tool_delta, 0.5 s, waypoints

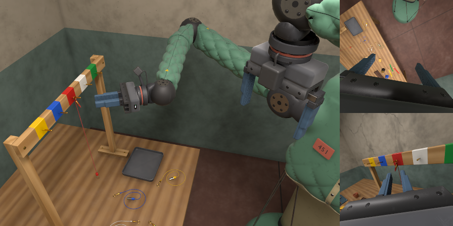R -226 506 675, -96 -4 -27, -27 0 96, 24. L 186 317 381, 0 100 0, 60 0 -80, 110. Camera 981, 0 64 77, 100 0 0

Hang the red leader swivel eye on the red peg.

R502499458500500500500 L499500500500500500500
